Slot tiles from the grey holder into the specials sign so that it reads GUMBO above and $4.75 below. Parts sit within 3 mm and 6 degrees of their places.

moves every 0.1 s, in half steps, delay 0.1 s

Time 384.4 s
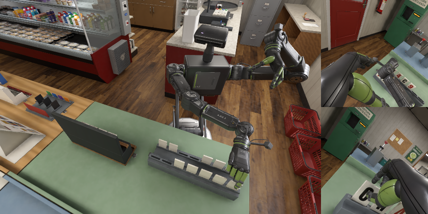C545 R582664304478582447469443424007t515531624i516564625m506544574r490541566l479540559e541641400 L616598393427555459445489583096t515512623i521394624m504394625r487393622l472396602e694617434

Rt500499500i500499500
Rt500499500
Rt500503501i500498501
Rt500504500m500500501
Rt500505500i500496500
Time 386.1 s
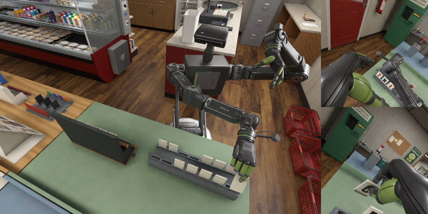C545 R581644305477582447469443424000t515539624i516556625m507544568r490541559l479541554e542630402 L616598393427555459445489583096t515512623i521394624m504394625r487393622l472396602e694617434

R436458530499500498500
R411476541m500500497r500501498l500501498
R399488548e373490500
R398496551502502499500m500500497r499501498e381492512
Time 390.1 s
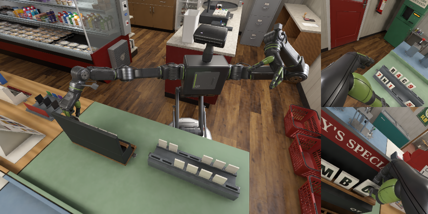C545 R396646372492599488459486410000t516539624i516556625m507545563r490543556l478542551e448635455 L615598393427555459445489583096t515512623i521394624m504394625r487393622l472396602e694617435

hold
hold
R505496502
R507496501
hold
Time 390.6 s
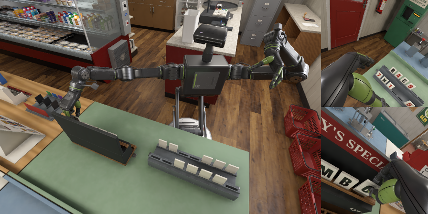C545 R397645372491599488459485410000t516539624i516556625m507545563r490543556l478542551e448636456 L615597393427555459445489583096t515512623i521394624m504394625r487393622l472396602e694617435

R503496501
hold
hold
R504498503498498501500t503509497
R507500505496496502500
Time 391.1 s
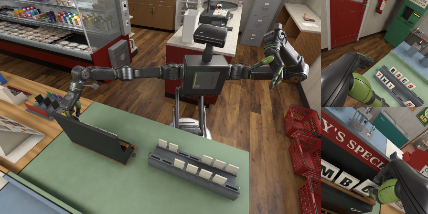C545 R397646372491599487459485410000t516539624i516556625m507545563r490543556l478542551e448636456 L615597393427555459445489583096t515512623i521394624m504394625r487393622l472396602e694617435

R507504505497496499500
R502506504
R499506498
R499506498
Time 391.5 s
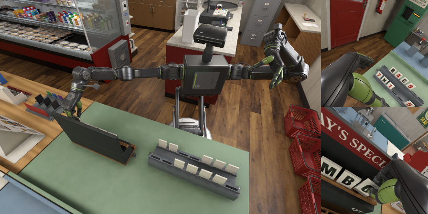C545 R397647373492599486461484409000t517539624i516555625m507545563r490543556l478542551e447637458 L615597393427555459445489583096t515512623i521394624m504394625r487393622l472396602e694617435

R499508498
R497508499
R496506500496500502500
R503496501500500500500
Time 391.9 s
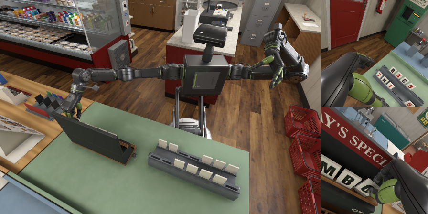C545 R396649372491599485461483409000t517539624i516555625m507545563r490543556l478542551e447638458 L615597393427555459445489583096t515512623i521394624m504394625r487393622l472396602e694617435

R505492502
hold
hold
hold
Rt500509497
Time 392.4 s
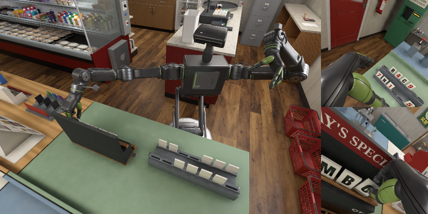C545 R397648372492599486461484409000t517539624i516556625m507545563r490543556l478542551e447637458 L615597393427555459445489583096t515512623i521394624m504394625r487393622l472396602e694617435

R503492501
R503484501
R503480501
hold
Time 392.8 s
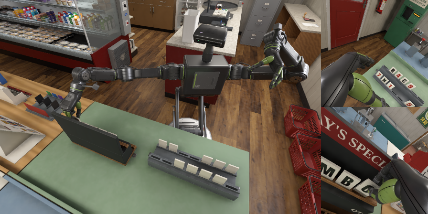C545 R397646372492599486461484409000t516539624i516556625m507545563r490543556l478542551e448636456 L615597393427555459445489583096t515512623i521394624m504394625r487393622l472396602e694617435

R504494503
hold
hold
R503498501501496502500
R505500504502488504500
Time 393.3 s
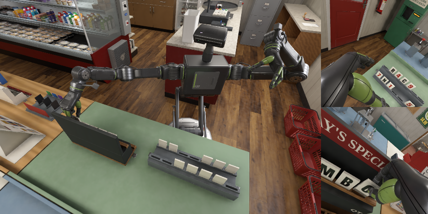C545 R397646372492599486461484409000t516539624i516556625m507545563r490543556l478542551e448636456 L615597393427555459445489583096t515512623i521394624m504394625r487393622l472396602e694617435

R505502504502486504500
R502504504
R500506500
R497506499
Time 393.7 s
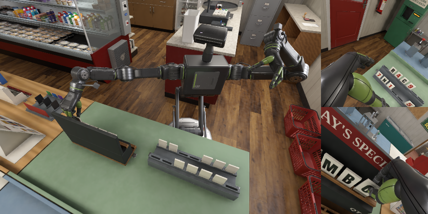C545 R397647373491599487468484407000t516539624i516556625m507545563r490543556l478542551e448637457 L615597393427555459445489583096t515512623i521394624m504394625r487393622l472396602e694617435

R497506499
R499506498
R500506500495500503500
R501506502486500508500
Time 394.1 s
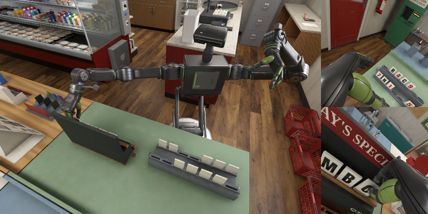C545 R396649372491599486468484407000t516539624i516556625m507545563r490543556l478542551e447638458 L615597393427555459445489583096t515512623i521394624m504394625r487393622l472396602e694617435

R503508505480500509500
R505508504485500506500
R504508503
hold
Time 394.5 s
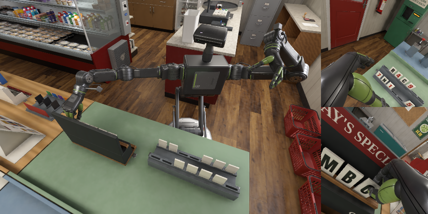C545 R396652372486596476469473409000t516539624i516556625m507545563r490543556l478542551e445641466 L615597394427555459445489583096t515512623i521394624m504394625r487393622l472396602e694617435

hold
hold
hold
R501500502492500502500t500507498i501492497
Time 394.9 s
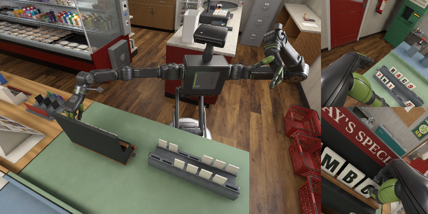C545 R397652372486596476469473409000t516540624i516556625m507545563r490543556l478542551e445641466 L615597393427555459445489583096t515512623i521394624m504394625r487393622l472396602e694617434

R502498504487500505500t500503499i500497499
R503498505486500508500t500499500i500501500
R504498503484500509500t500497500i500502500
R504496503483500507500t500495500i499504500
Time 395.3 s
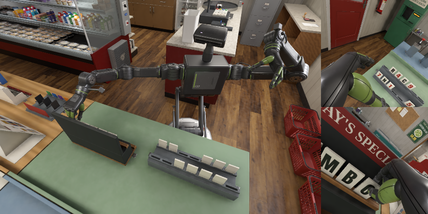C545 R397652372483593467470463412000t516539624i516558625m507545563r490543556l478542551e445643473 L615597393427555459445489583096t515512623i521394624m504394625r487393622l472396602e694617434

R502488504483500507500t500490500i499508500m500498503r500498503l500500502
R504468507m500499504r500497504l500499503
R508450507t499494500m500499507r500498506l501497504
R521444500m500500504l501498505
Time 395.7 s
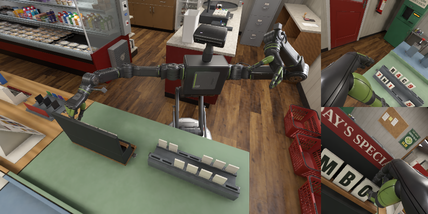C545 R397648373479589459472454416010t516529624i515565625m507544566r490541559l478541553e444643476 L615597393427555459445489583096t515512623i521394624m504394625r487393622l472396602e694617435

R536452492t499499501l500500503
R564468479497498499500m499500502r500500502l500500503
R587480471497500499500r500500502
R596492467498502501500m500500502r500500502
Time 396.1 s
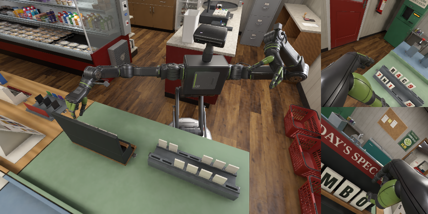C545 R407639370480588458472454416013t515528625i515566625m506544570r490540563l478539558e445642475 L615597393427555459445489583096t515512623i521394624m504394625r487393622l472396602e694617435

R598500463497500499500m500500502r500500502l501500501
R600506462497500499500m500500502
R600506462497500499500m500500502
R600506462497500499500m500500502
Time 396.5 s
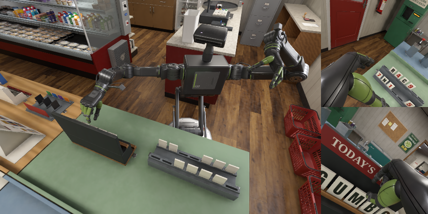C545 R428640363479588456471452417012t515528625i515567625m506543572r490540565l479539559e445642473 L615597393427555459445489583096t515512623i521394624m504394625r487393622l472396602e694617434

R598506463497500499500m500500502
R598506463497500499500
R598504463498500501500e511494453
R600504462498500501500
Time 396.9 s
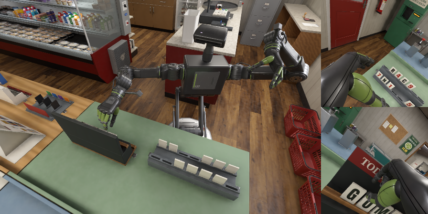C545 R450642354480587455471450418012t515528625i515567625m506543574r490540566l479539559e446642463 L615597393427555459445489583096t515512623i521394624m504394625r487393622l472396602e694617434

R598504463496502500500
R598508463
R598506463
R599506465498500501500e531490427
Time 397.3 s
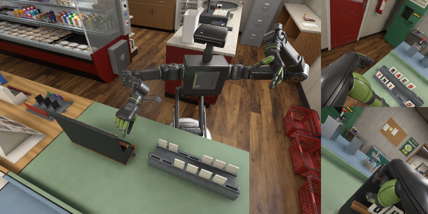C545 R471643346479586453470449420012t515528625i515567625m506543574r490540566l479539559e450641449 L615597393427555459445489583096t515512623i521394624m504394625r487393622l472396602e694617434

R599506465
R597504466497500499500
R596506464497500499500
R596506464496500500500
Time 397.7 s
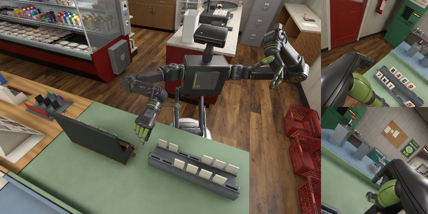C545 R493645338479585452470447421012t515528625i515567625m506543574r490540566l479539559e459640432 L615598393427555459445489583096t515512623i521394624m504394625r487393622l472396602e694617434

R599506465e560496427
R599506465497502499500e563492432
R597506466e568492436
R597506466496500500500
